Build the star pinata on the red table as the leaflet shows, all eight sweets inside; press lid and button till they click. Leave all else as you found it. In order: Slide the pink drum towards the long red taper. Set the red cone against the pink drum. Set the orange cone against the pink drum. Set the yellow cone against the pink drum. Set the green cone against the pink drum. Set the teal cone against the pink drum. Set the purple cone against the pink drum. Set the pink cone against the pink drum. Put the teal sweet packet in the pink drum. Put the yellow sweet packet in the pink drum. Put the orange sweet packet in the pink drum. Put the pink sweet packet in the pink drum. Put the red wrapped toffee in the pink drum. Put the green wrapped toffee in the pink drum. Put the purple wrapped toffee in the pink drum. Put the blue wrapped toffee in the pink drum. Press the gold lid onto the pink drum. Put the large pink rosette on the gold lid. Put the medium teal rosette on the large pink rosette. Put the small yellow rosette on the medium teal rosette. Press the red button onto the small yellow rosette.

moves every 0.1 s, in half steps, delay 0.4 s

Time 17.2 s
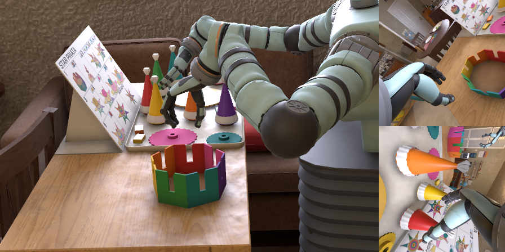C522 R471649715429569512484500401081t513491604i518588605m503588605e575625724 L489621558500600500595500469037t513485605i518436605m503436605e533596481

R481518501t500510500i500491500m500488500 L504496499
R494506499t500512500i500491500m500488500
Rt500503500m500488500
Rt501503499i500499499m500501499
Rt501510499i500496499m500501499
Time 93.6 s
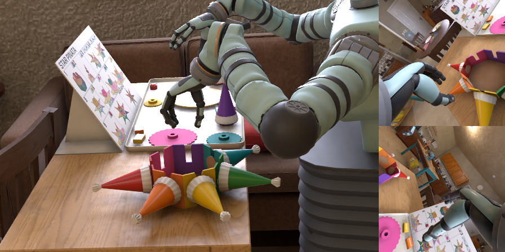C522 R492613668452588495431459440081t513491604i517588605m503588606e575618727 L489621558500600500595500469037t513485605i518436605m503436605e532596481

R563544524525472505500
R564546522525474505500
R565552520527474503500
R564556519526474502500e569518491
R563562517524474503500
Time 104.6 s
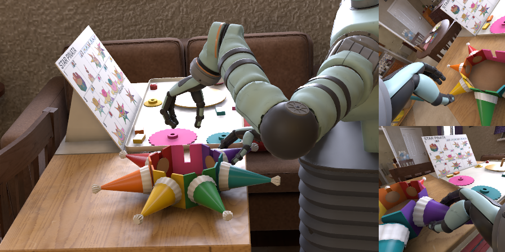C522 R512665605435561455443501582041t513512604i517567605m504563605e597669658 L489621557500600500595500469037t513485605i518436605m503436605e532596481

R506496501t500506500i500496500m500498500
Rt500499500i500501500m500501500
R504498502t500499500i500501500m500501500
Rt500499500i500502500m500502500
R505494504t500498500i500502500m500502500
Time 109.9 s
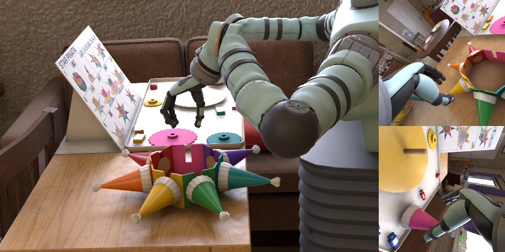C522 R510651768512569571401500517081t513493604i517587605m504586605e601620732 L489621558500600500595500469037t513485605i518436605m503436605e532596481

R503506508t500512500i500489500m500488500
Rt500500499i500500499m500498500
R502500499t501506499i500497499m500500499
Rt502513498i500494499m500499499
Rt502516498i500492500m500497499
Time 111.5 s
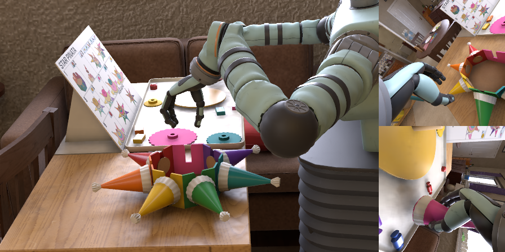C522 R511655771511572569401499516041t513513605i518567605m503565605e603620732 L489621558500600500595500469037t513485605i518436605m503436605e532596481

R496480396468500503500t500516497
R493480395468498503500
R493482395466498504500
R493486395465498502500
R490486395465498502500
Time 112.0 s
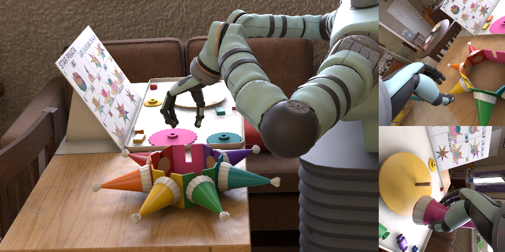C522 R511649746508586551401500516041t514513605i518567605m503565605e603619732 L489621558500600500595500469037t513485605i518436605m503436605e532596481

R489486396465500505500
R489488396465500505500
R489490396463498503500
R487490397463498503500e460528481
R484490397463498503500e459532475
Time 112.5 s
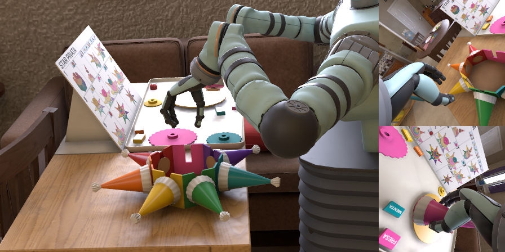C522 R508646717504597523401501514041t513513605i518567605m503565605e596621731 L489621558500600500595500469037t513485605i518436605m503436605e532596481

R484490397465498505500e459532472
R484490397465498505500e460532470
R483492398465498505500e459536465
R481492399465498505500e459538458
R481494399466498504500e460540452
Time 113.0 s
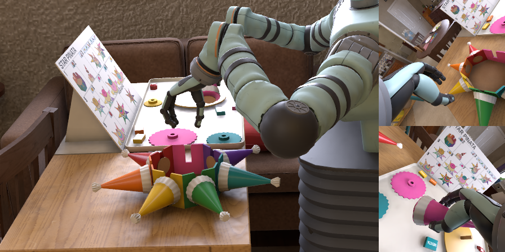C522 R503644688501600490401502512041t512513605i518567605m503565605e586627727 L489621558500600500595500469037t513485605i518436605m503436605e532596481

R481492399467498506500e461540447
R479494400469500504500e465542442
R478494398469500504500e466542436
R478494398469498504500e469540434
R479498403472498505500e474538431
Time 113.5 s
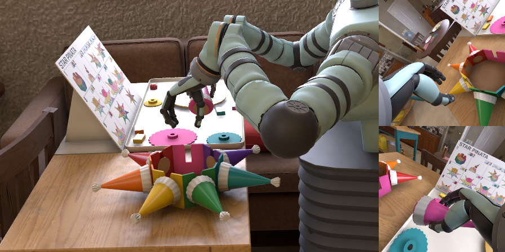C522 R498643658497591460401501510041t512513605i518567605m503565605e575636717 L489621558500600500595500469037t513485605i518436605m503436605e532596481

R481502409476500504500
R486506427482500503500
R492510450488500504500
R497506475
hold
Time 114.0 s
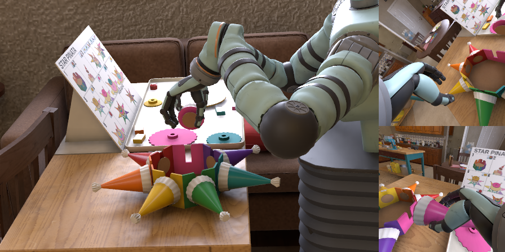C522 R491642630495577436400501509041t512513605i518567605m503565605e565647699 L489621557500600500595500469037t513485605i518436605m503436605e532596481

R502498503
hold
hold
hold
R502498503
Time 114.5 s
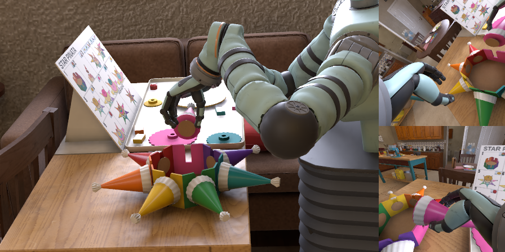C522 R489644620494572431400500509041t512513605i518567605m503565605e563651690 L489621557500600500595500469037t513485605i518436605m503436605e532596481

R503498505
hold
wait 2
R499504496497498499500t502520496i499487498m501494498
R497514492497494499500t502521496i499486498
R498516490t502522495i499485497m501492498
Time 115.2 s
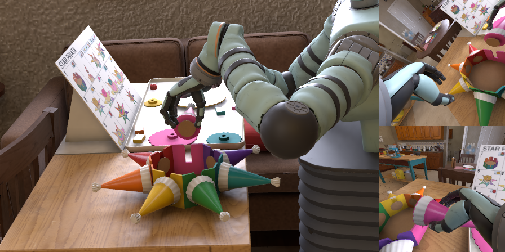C522 R489644621494572431400500509041t512513605i518567605m503565605e564651691 L489621557500600500595500469037t513485605i518436605m503436605e532596481

R500512490
R503512493
R503514498
R503522501
R501532502
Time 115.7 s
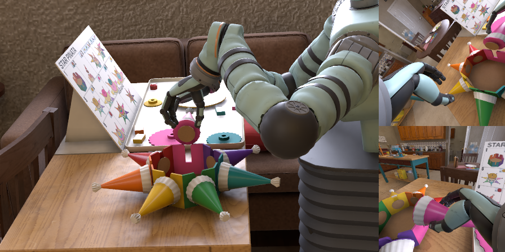C522 R488647619496571430400500506040t513513605i518567605m504565605e564652690 L489621557500600500595500469037t513485605i518436605m503436605e532596481

R501542502
R503546501
R504542502
R504536502
R503522501498502501500
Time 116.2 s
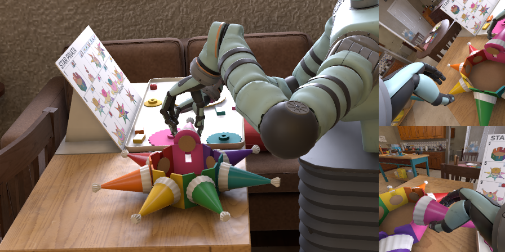C522 R488654618496571430400500506040t513513605i518567605m504565605e567654688 L489621557500600500595500469037t513485605i518436605m503436605e532596481

R503510501
hold
hold
hold
R502496503t501511498i500493499m500496499
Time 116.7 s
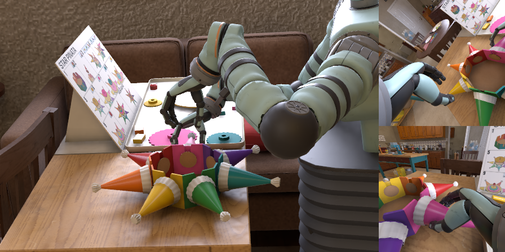C522 R488664618495571430400500507040t513513605i518567605m504565605e572658687 L489621557500600500595500469037t513485605i518436605m503436605e532596481

R505496504t499500500i500499500m500499500
Rt500499500i500501500m500501500
Rt500499500i500502500m500502500
Rt500499500i500502500m500503500
R501494504t500498500i500503500m500503500
R503478522t500492500i500507500m500507500
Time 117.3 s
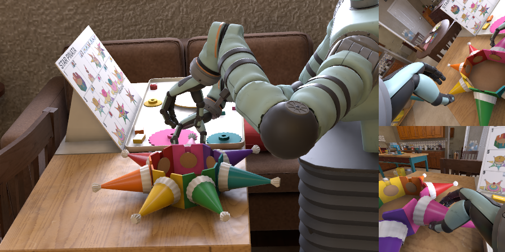C522 R489664619495571430400500507042t512512604i518567605m504565605e573658687 L489621557500600500595500469037t513485605i518436605m503436605e532596481

R505456538t500494500i500505500
R505434538i500502500
R505418528
R503406518m499501500
R502404510e455462516
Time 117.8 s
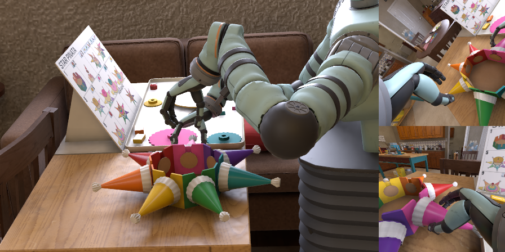C522 R489663620495571430400500507051t512508605i518572605m504570605e573657689 L489621557500600500595500469037t513485605i518436605m503436605e532596481

R503408508t501500500
R502414506
R502430506
R503450505
R502472503
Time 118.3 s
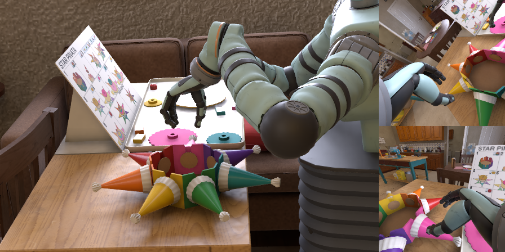C522 R489641627495571430400500507058t512504605i518574605m503574605e565648697 L489621558500600500595500469037t513485605i518436605m503436605e532596481

hold
R503496501
hold
hold
B500499501
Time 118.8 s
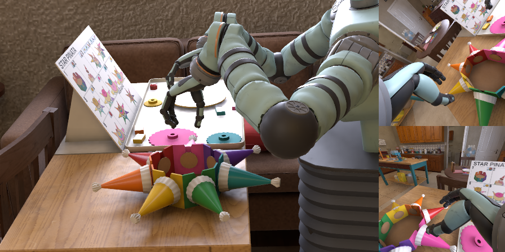C522 R489625628495571430400500507058t513504605i518574605m503574605e557639700 L489621558500600500595500469037t513485605i518436605m503436605e532596481

L501496502500502500500 B501497504
L501496502500504500500 B502495507
L499496503500504500500 B503493509
L498498504500504500500 B504491511
L497498502500506500500 B505490514
L497496502498506501500 B506489516
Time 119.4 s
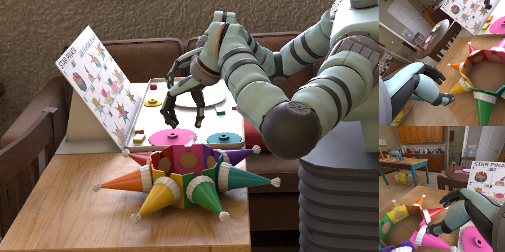C522 R489625628496571430400500506058t513504605i518574605m503574605e556639701 L489621557500600500595500469037t513485605i518436605m503436605e533596481

L497496499498506501500 B506488517
L496496501500508500500 B506487517
L497496502500508500500 B506486518
L497498502500506500500 B506485519
L497498502500506500500 B507486519
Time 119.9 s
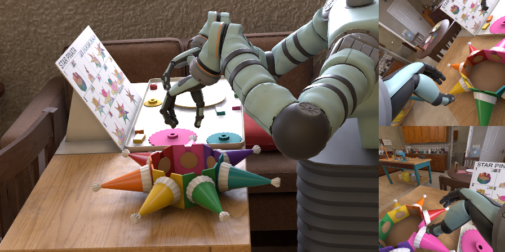C522 R486625628499571429400500501058t513504605i518574605m503574605e550639704 L489621558500600500595500469037t513485605i518436605m503436605e537598484

L497496502500508500500 B507486518
L496498501500508500500 B506487517
L497498499501506502500 B505488516
L500496500501506502500 B505489515
B504491513
